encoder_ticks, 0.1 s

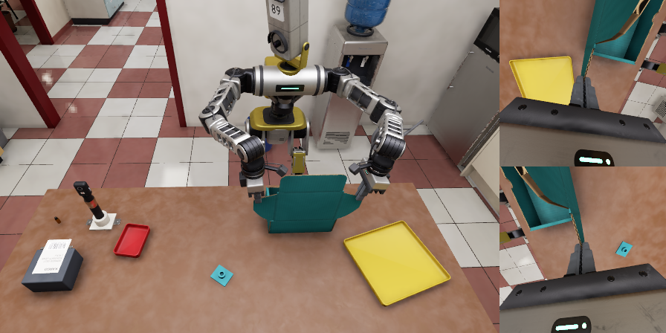R joints 91 20 -67 50 -99 102 -60, 597 -165 208, 5 14 -99, 100 -1 5, 2. L joints 95 21 -75 49 -92 99 -62, 599 168 209, 5 -14 -99, -100 1 -5, 2. Torso joints 379. Base. Camera 1159 -239 947, -69 5 -72, 5 100 2
3087,2275,1287,2622,922,3213,1370,2,3124,2283,1200,2604,998,3179,1345,2,379,0,0,2048

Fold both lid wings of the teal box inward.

3084,2280,1288,2635,922,3213,1394,0,3123,2287,1200,2615,997,3177,1368,0,379,0,0,2048
